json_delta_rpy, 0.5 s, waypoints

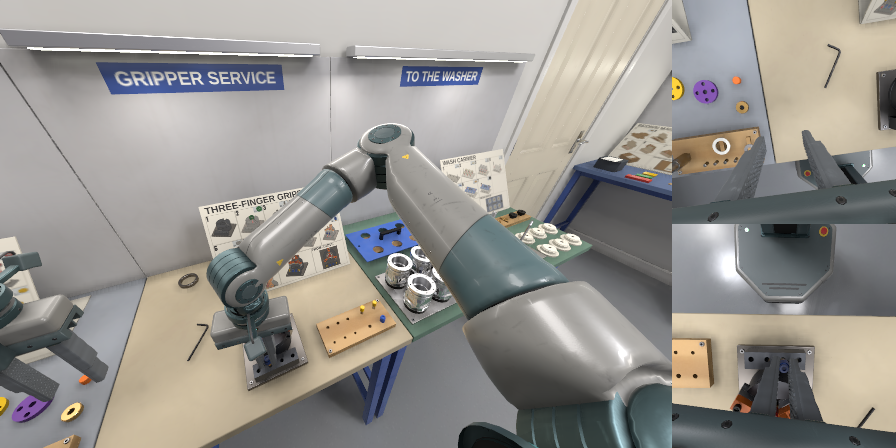R 414 4 68, 0 0 -100, 13 99 0, 14. L 460 296 161, 0 0 -100, 0 -100 0, 54. Base. Camera 136 -34 587, 75 -34 -57, -41 -91 0

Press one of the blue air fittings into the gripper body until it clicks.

{"right": {"position": {"x": 0.0, "y": -1.8, "z": -1.7}, "grip": 0.00}, "left": {"position": {"x": 0.1, "y": -0.2, "z": 0.0}, "rotation": {"roll": 0.1, "pitch": 0.0, "yaw": 0.0}}}
